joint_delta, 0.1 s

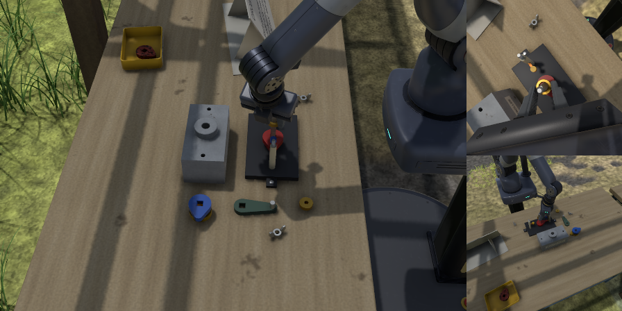R joints -23 42 92 -18 63 -35, 441 96 98, -12 -36 -93, -93 36 -1, 28. Torso joints 564. Base. Camera 471 964 958, 5 -66 -75, -100 -6 -1

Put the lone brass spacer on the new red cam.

R502533505497460510472 B500500500
